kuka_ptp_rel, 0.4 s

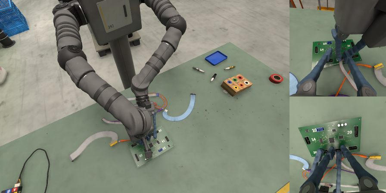R joints 93 14 -123 41 -86 87 -2, 699 -202 29, -4 3 -100, -5 -100 -3, 21. L joints 84 -4 -112 69 -164 54 75, 701 -176 42, 75 -31 -58, -36 -93 2, 40. Camera 898 -252 692, -52 22 -83, 51 85 -9

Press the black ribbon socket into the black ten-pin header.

R: PTP_REL {A1 0.27, A2 0.20, A3 -0.01, A4 0.53, A5 -0.06, A6 -0.05, A7 0.28}
L: PTP_REL {A1 3.99, A2 2.08, A3 -0.54, A4 6.96, A5 0.46, A6 3.50, A7 1.34}
L: GRIP(40.0)
